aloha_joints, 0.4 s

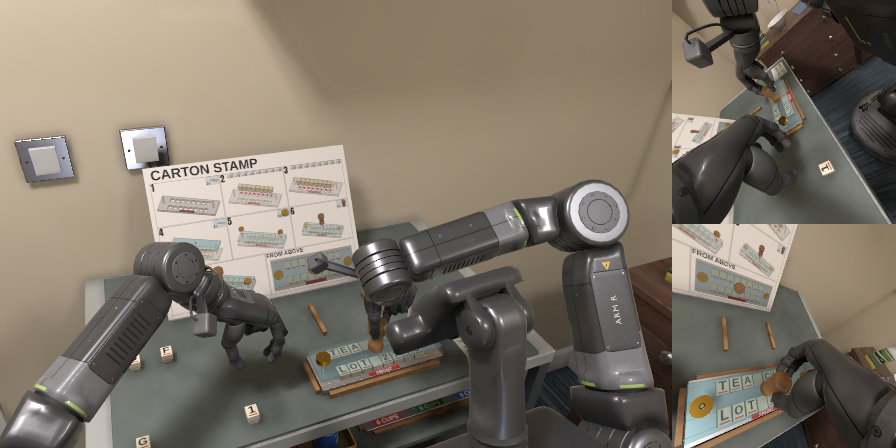R joints 160 10 -104 106 108 -97 125, 449 -20 98, 1 0 -100, 77 -64 0, 27, tips 13 25 124, 24 67 125, 5 67 125, -10 42 56, -22 42 51. L joints 146 62 -98 107 137 -79 -37, 438 202 110, 0 0 -100, -8 100 0, 33, tips 15 -23 124, 24 -71 126, 7 -71 126, -10 -41 65, -21 -39 59. Torso joints 95. Base. Camera -158 330 723, 78 -34 -52, -38 -93 4
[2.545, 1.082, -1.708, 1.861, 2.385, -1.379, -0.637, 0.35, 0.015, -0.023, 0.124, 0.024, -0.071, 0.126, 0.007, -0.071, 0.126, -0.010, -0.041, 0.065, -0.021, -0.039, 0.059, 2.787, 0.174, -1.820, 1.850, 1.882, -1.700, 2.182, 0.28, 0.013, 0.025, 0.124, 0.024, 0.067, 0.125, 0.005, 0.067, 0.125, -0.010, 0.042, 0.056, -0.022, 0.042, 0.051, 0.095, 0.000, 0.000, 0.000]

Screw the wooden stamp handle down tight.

[2.546, 1.081, -1.708, 1.863, 2.385, -1.377, -0.635, 0.35, 0.015, -0.023, 0.124, 0.024, -0.071, 0.126, 0.007, -0.071, 0.126, -0.010, -0.041, 0.065, -0.021, -0.039, 0.059, 2.768, 0.013, -1.918, 1.593, 2.135, -1.910, 2.583, 0.12, 0.018, 0.050, 0.116, 0.022, 0.055, 0.122, 0.006, 0.057, 0.121, -0.010, 0.042, 0.057, -0.021, 0.042, 0.051, 0.095, 0.000, 0.000, 0.000]
